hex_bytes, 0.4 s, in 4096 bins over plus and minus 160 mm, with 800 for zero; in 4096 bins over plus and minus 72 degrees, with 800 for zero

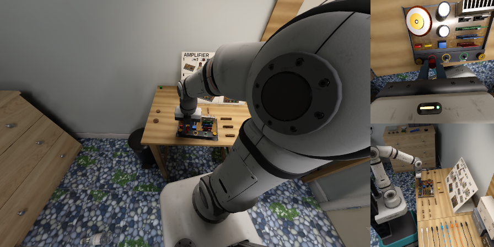R 12 484 378, 0 100 0, 99 0 -11, 18. Base. Head -14 50. Camera 552, 0 77 64, 100 0 0

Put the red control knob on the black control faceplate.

7F980483D800800800E9F800800800800800
